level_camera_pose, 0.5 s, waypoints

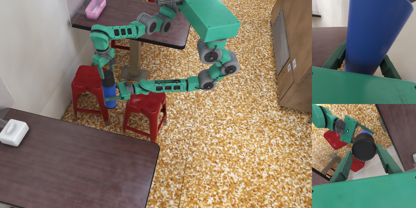R -187 999 978, 7 100 -5, -55 0 -83, 66. L -211 1163 968, -95 0 -30, -30 1 95, 74. Base. Camera 1319, 6 79 62, 100 -8 0
R453750494507600495445500417066 L447791492405500470470501595074 B500500500

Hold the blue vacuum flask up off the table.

R453751495508600494445500417104 L447790492405500470470500595064
